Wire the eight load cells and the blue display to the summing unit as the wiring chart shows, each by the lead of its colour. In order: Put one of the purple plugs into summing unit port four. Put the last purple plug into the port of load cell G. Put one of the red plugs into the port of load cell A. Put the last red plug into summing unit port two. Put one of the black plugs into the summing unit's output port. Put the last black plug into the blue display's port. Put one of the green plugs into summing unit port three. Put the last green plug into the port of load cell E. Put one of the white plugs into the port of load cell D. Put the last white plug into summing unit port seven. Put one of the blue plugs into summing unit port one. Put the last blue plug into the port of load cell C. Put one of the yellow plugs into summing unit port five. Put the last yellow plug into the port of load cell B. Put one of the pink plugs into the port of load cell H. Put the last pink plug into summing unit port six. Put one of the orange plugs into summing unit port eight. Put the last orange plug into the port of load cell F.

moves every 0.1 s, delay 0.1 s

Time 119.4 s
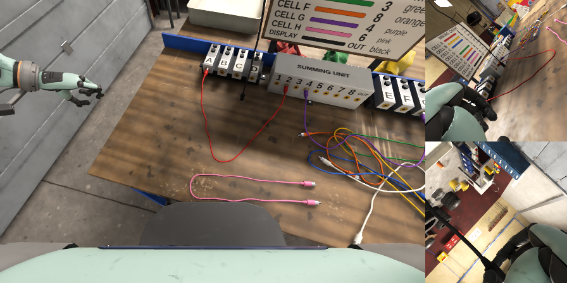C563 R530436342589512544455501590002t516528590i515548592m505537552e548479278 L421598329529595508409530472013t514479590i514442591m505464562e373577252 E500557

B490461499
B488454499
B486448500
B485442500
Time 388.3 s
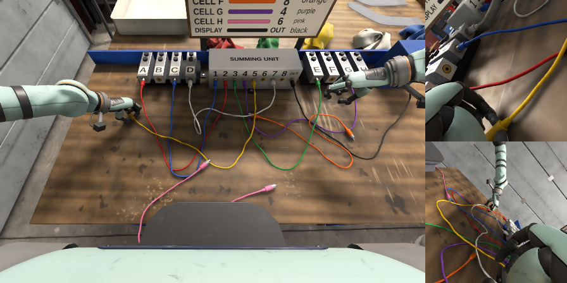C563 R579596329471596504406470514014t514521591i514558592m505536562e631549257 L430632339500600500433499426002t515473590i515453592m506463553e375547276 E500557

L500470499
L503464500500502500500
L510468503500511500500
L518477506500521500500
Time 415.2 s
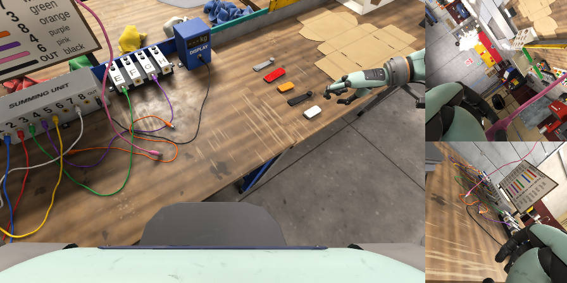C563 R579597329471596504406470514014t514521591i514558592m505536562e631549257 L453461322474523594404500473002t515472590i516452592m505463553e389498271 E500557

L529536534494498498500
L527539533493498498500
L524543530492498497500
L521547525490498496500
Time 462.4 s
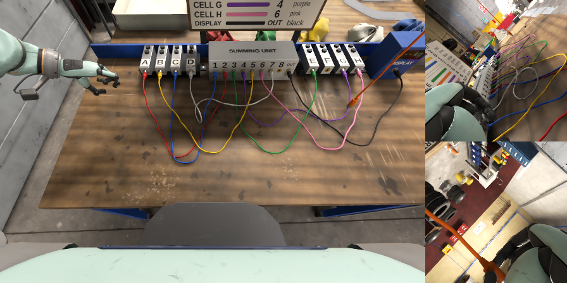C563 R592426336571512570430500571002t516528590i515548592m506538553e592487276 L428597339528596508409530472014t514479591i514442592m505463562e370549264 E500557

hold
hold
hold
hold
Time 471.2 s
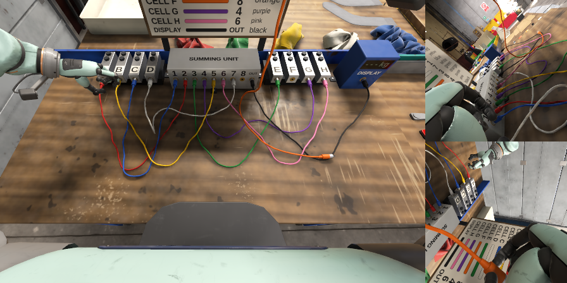C563 R526534332520573566404500528002t514528590i515548592m506538553e608526290 L428596338529595508409530472014t514479591i514442592m505463562e370549263 E500557

R498558504486492503500
R500558504486493503500
R502558505485493502500
R503558507485493501500
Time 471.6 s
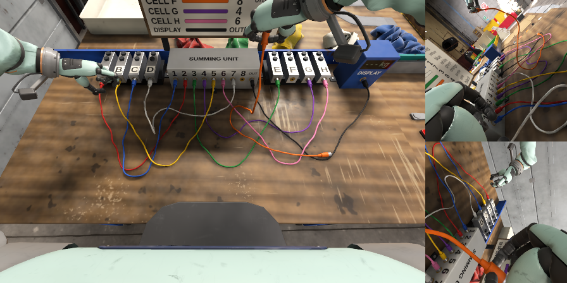C563 R524561334509586550401500517002t514528590i515548592m506538553e610543291 L428596338529595508409530472014t514479591i514442592m505463562e370549263 E500557

R503555508485494500500e494535501
R504552509484495499500
R505552510484496498500
R505551511484497497500
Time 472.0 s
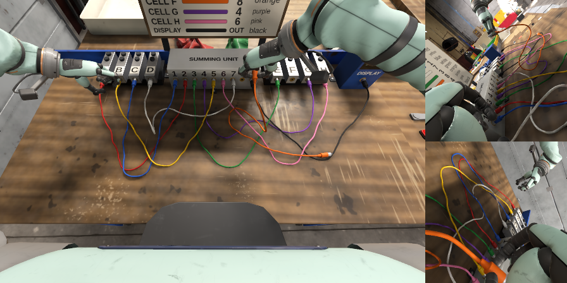C563 R525586338505596529400503507002t514528590i515548592m506538553e609558291 L428597339528595509409530472014t514479591i514442592m505463562e370549264 E500557

R505550511485497496500
R506546512486497496500
R505531516490498497500
R502514518495499499500
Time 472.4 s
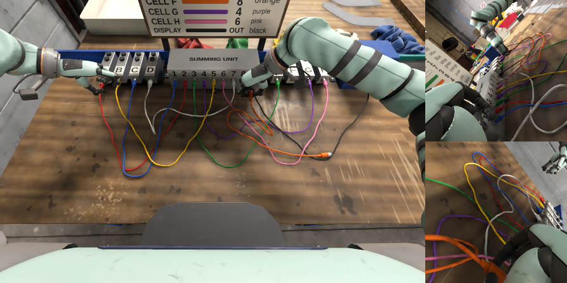C563 R527609342509599505400509501002t514528590i515548592m506538553e601567294 L428597339528595508409530472014t514479591i514442592m505463562e370549263 E500557

R501503512
R501498503500500499500
R501497499
hold
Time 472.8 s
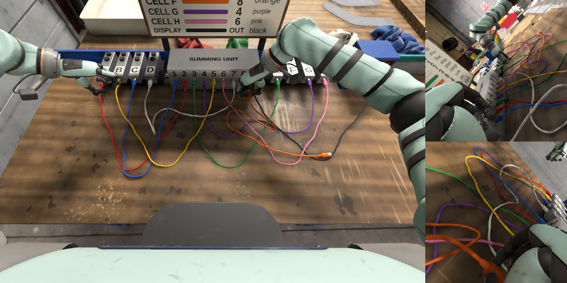C563 R528613347510600500400510499002t514528590i515548592m506538553e596568297 L428597338529595508409530472014t514479591i514442592m505463562e370549263 E500557

hold
hold
R500498500
R500498501
hold
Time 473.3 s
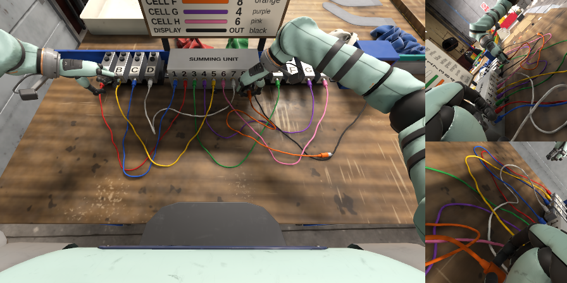C563 R528613348510599500401510499002t514528590i515548592m506538553e596568297 L428597338529595508409530472014t514479591i514442592m505463562e370549263 E500557

hold
hold
R500499511499501500500
R498499525497502500500
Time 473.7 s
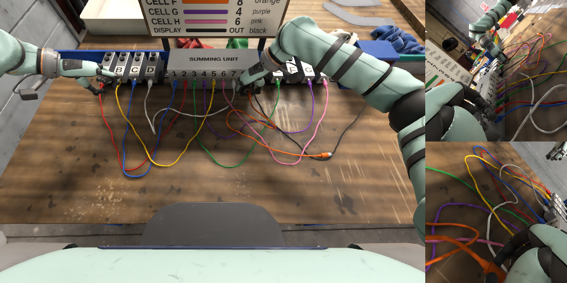C563 R528613349510599500401510499002t514528590i515548592m506538553e596568298 L428597339529595508409530472014t514479591i514442592m505463562e370549263 E500557

R496499531496502500500
R496501531497502500500
R498508521498501500500
R500514509t503519489
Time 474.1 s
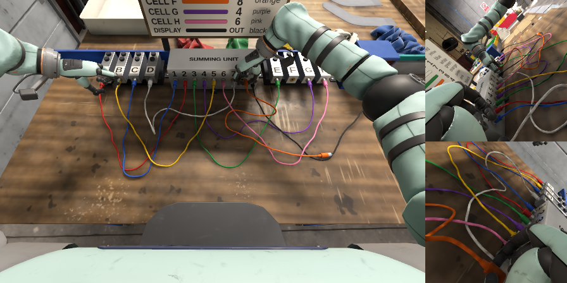C563 R526614362510599494401510501002t514528590i515548592m506538553e584567304 L429597338529595508409530472014t514479591i514442592m505463562e370549263 E500557

R501516503
R501515502
R501508505
R500501508
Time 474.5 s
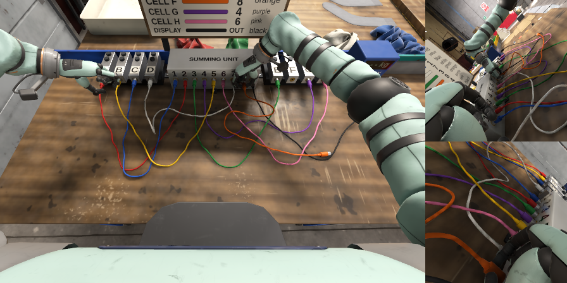C563 R526622364510599493401510501002t515528590i515548592m506538553e578569305 L428596338528595509409530472014t514479591i514442592m505463562e370549263 E500557

R501499510
R502499512
R503499511
Rt498519488i504481486
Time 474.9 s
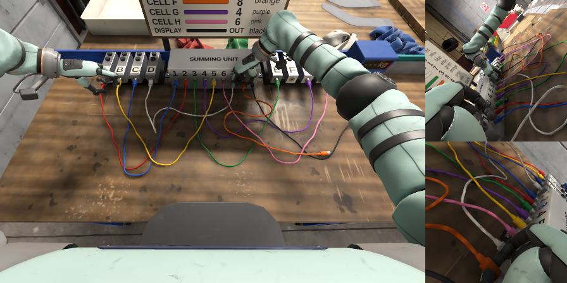C563 R526622369510599494401510501002t520528590i515548592m506538553e573569308 L429596339529595509409530472014t514479591i514442592m505463562e370549265 E500557

hold
hold
hold
hold
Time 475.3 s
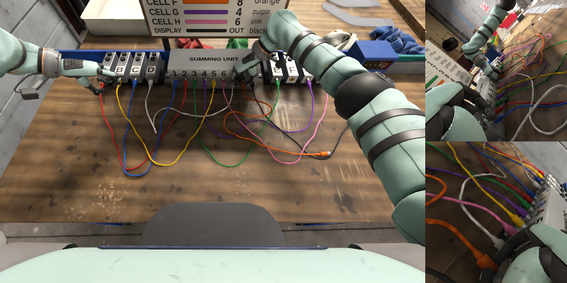C563 R526622369510599494401510501002t520528590i516548592m506538553e572568308 L429597339529595509409530472014t514479591i514442592m505463562e370549265 E500557

hold
hold
hold
hold
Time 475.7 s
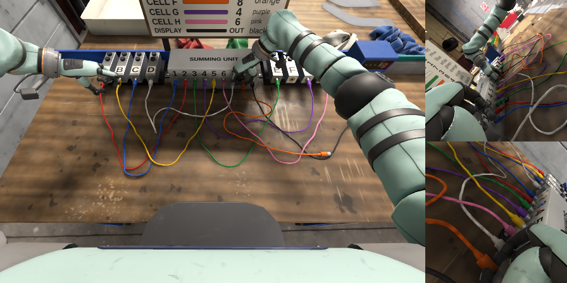C563 R526622369510599494401510501002t520528591i516548592m506538553e572568308 L429597339529595509409530472014t514479591i514442592m505463562e370549265 E500557

hold
hold
hold
hold
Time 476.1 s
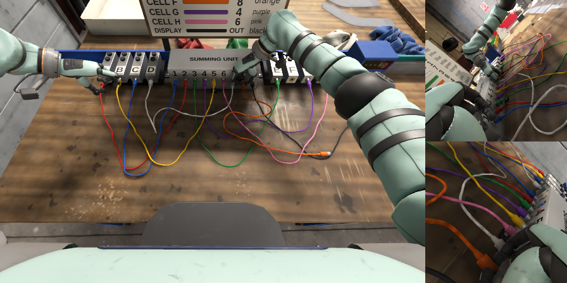C563 R526622369510599494401510501002t520528591i516548592m506538553e572568308 L429596339529595509409530472014t514479591i514442592m505463562e370549265 E500557

hold
hold
hold
R503499499
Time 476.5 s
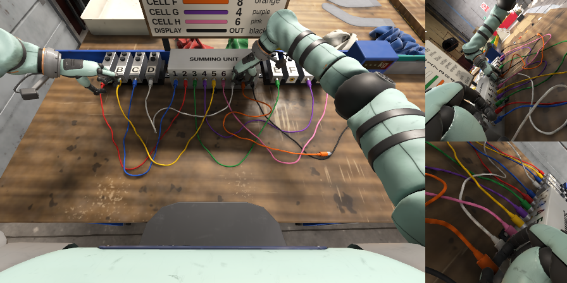C563 R526622369510599494401510501002t520528591i516548592m506538553e572568308 L429596339529595509409530472014t514479591i514442592m505463562e370549265 E500557

R503499494
R502499490
R501499486
R501498484
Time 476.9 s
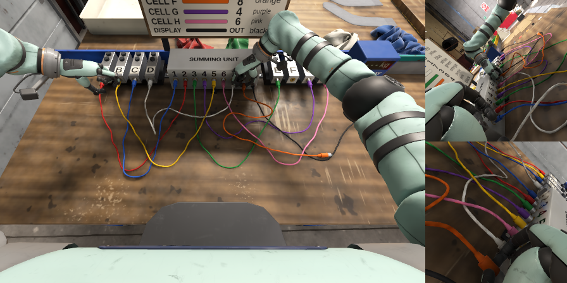C563 R526622365510599494401510502002t518528591i516548592m506538553e576569305 L429597338529595508409530472014t514479591i514442592m505463562e370549263 E500557

R501496484
R500492481501500501500
R501488478502499501500
R502485475503499500500
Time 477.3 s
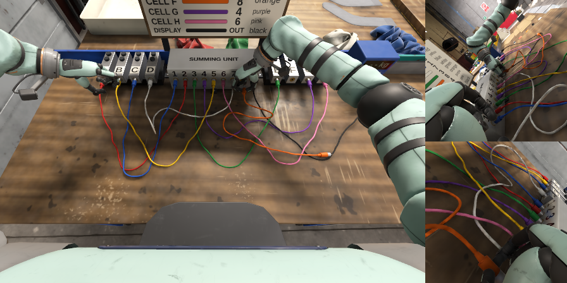C563 R526620358510599496401510502002t518528591i516548592m506538553e584571303 L428597338529595508409530472014t514479591i514442592m505463562e370549263 E500557

R502484474503499500500
R502486477502499501500
R501488481501499501500
R501492489500499500500
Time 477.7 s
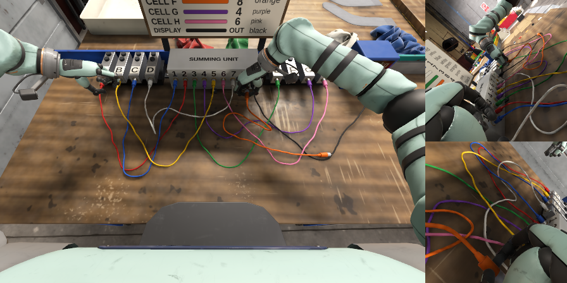C563 R526614349510600501400510501002t518528591i516548592m506538553e594570298 L428597338529595508409530472014t514479591i514442592m505463562e370549263 E500557

R501497496
Rt500519487
hold
hold
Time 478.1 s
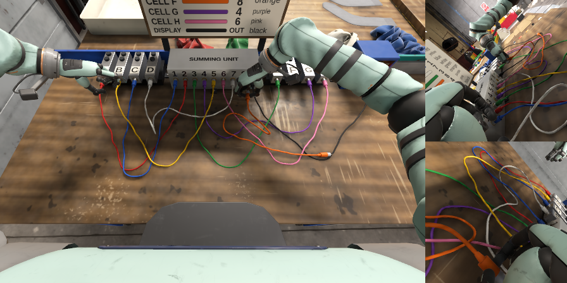C563 R527613347510599500401510500002t518528591i516548592m506538553e596569297 L428597339529595508409530472014t514479591i514442592m505463562e370549263 E500557

hold
hold
hold
hold
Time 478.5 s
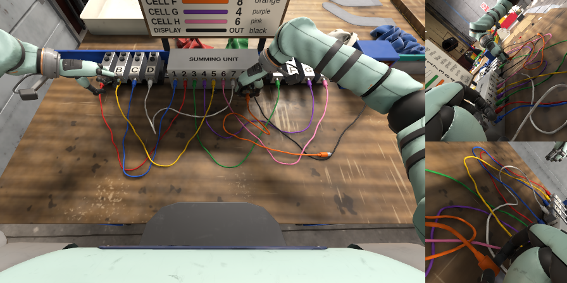C563 R527613347510599500401510500002t519528591i516548592m506538553e596569297 L428597338529595508409530472014t514479591i514442592m505463562e370549263 E500557

hold
hold
hold
hold
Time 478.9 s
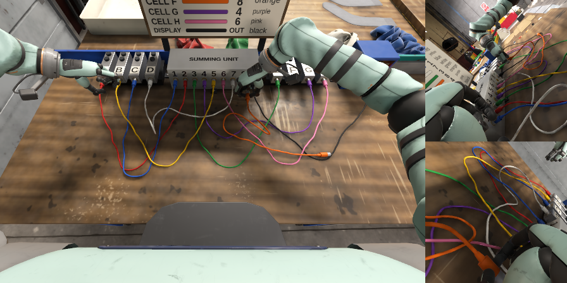C563 R527613347510599500401510500002t519528591i516548592m506538553e596569297 L428597338529595508409530472014t514479591i514442592m505463562e370549263 E500557

hold
hold
hold
R494500489500500502500
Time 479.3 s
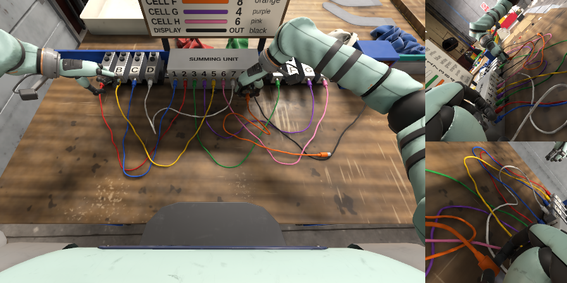C563 R527613347510599500401510500002t519528591i516548592m506538553e596569297 L428597338529595508409530472014t514479591i514442592m505463562e370549263 E500557

R487502478500500504500
R483503471500500506500
R482505469500500506500
R486510475500500505500
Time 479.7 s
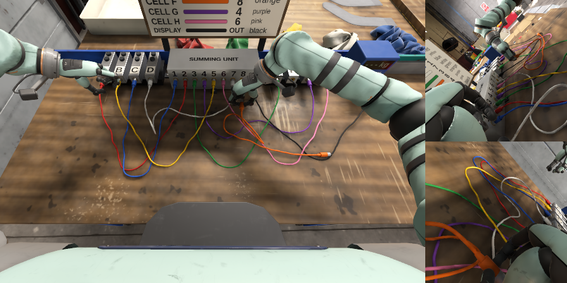C563 R520614338504600500400504500002t519528591i516548592m506538553e598572295 L428597338529595508409530472014t514479591i514442592m505463562e370549263 E500557

R491514484
R496517493500500502500
R499519497
R501519499
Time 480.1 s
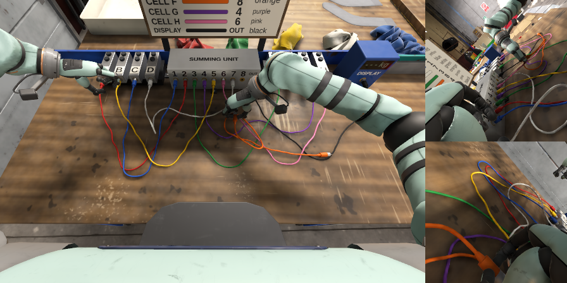C563 R517622332500600501400500500002t519528591i516548592m506538553e599578292 L428597339529595508409530472014t514479591i514442592m505463562e370549264 E500557

R501519499
R501518499
R501516499t500515492i503485490
R500509499t500505497i501494497
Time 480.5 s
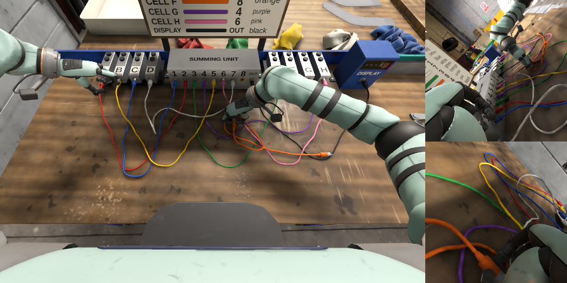C563 R517630332500600500400500500002t519528591i516548592m506538553e597583289 L428597339529595508409530472014t514479591i514442592m505463562e370549263 E500557

Rt500499500i500501500
Rt500499500
Rt500498500i500502500
Rt500498500i500502500
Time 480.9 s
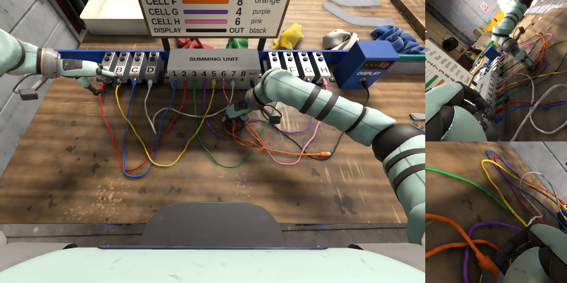C563 R516632332500600501400500500004t519527591i515549593m506538553e597584289 L428597339529595508409530472014t514479591i514442592m505463562e370549264 E500557

Rt499494500i499507499m500500501
Rt496490499i498512499m500499505
Rt495491500m500498506
Rt496495500m500499506
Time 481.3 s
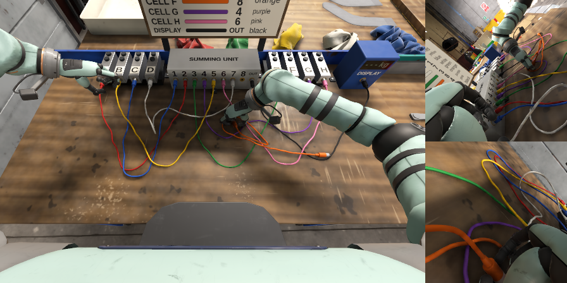C563 R516632332500600501400500500015t517520590i514557592m506537556e597584289 L428597339529595508409530472014t514479591i514442592m505463562e370549263 E500557

R501497499t498501501i500501500m500500506
R501487499t499506499i501493498m500501503
R501477499t500514496i502486495m500501499
R501470499t502519492i504481491m500500497
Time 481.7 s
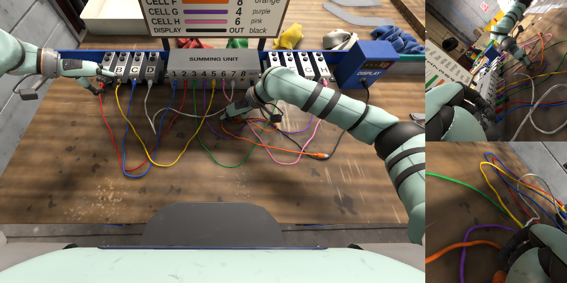C563 R517629332500600501400500500015t514520590i514558591m506536562e597583289 L428597339529595508409530472014t514479591i514442592m505463562e370549263 E500557

R501468499t502516494i503487494
R500471499t499495501i498509504m500499503
R500476499t497491502i497514507m500499505
R501485499
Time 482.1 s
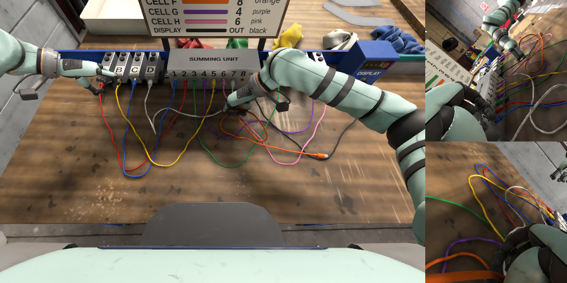C563 R517616332500600501400500500001t515529588i517549588m505536560e599576292 L428597339529595508409530472014t514479591i514442592m505463562e370549263 E500557

Ri498505502m500500501
Rt500498501
hold
Rt500501500
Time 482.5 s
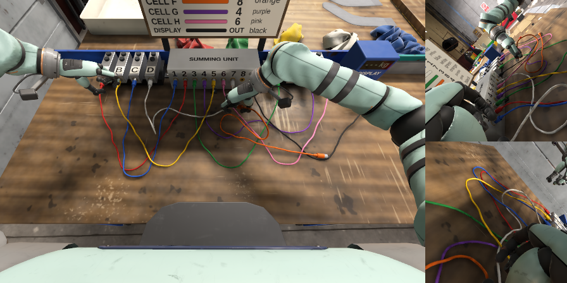C563 R517614332500600501400500500015t514520591i514558592m505536563e600574293 L428597339529595508409530472014t514479591i514442592m505463562e370549263 E500557

hold
hold
R501498499
hold
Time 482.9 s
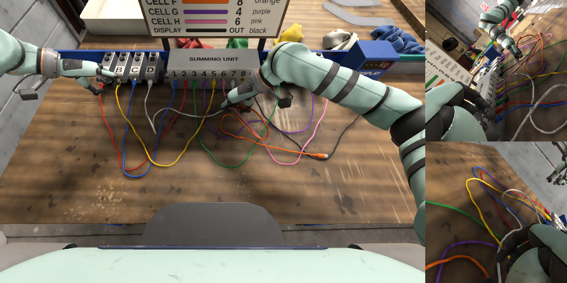C563 R517614332500600501400500500014t514521591i514558592m505536563e600574293 L428597339529595508409530472014t514479591i514442592m505463562e370549263 E500557

R500499494
R497500483
R496501474
R495501470
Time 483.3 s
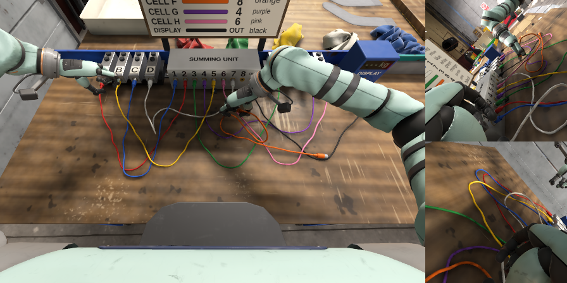C563 R516615327500600501400500500014t514521591i514558592m505536563e601574292 L428597338529595508409530472014t514479591i514442592m505463562e370549263 E500557

R494501469
R494501469
R495502469
R495503469
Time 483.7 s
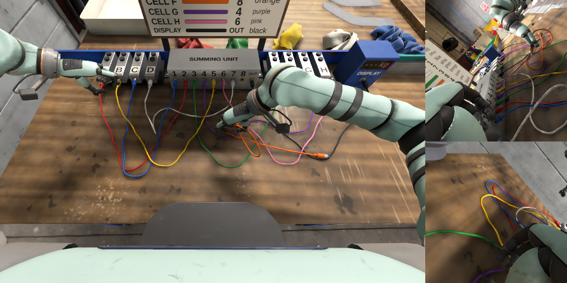C563 R513616314500600501400500500014t514521591i514558592m505536563e603576289 L428597339529595508409530472014t514479591i514442592m505463562e370549264 E500557

R495504472
R497508479499500500500
R498513486
R500515491
